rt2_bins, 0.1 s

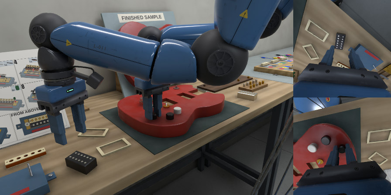R 423 195 66, 0 0 -100, 17 99 0, 24. L 446 451 103, 0 0 -100, -24 97 0, 48. Base. Camera 13 624 340, 67 -66 -35, -71 -70 -5

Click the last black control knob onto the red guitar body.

0 128 128 128 128 128 128 150 128 128 128 128 128 128 125 128 128 128
